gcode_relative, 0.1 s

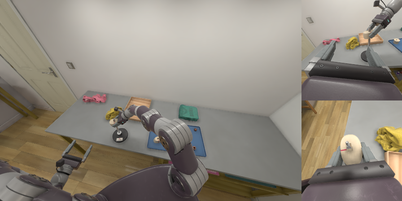R 563 104 211, 20 73 -66, 97 -24 3, 55. L 410 302 267, 90 -43 -7, -43 -83 -36, 94. Base. Head -18 43. Camera 16 -25 913, 69 -23 -69, -31 -95 0

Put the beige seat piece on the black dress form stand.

T1 G91 G1 X0.0 Y0.0 Z-21.2 A0.0 B0.0 C0.0 S40.0
